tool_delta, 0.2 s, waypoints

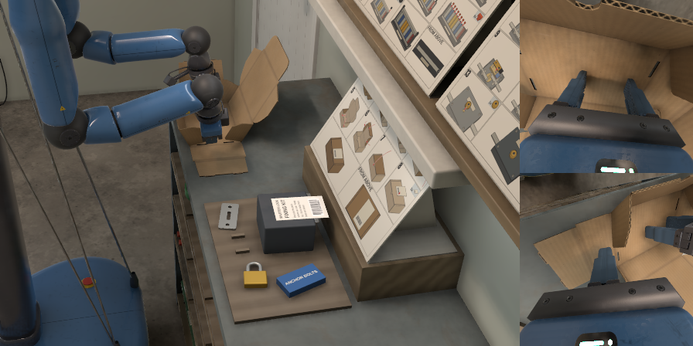R -88 1070 1625, 1 88 47, -18 -46 87, 0. L -106 1108 1804, 13 99 3, -20 0 98, 66. Base. Camera 1124, 2 59 81, 100 -3 0

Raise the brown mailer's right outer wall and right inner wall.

R488465493520504499500 L502501513500500500501 B500500500
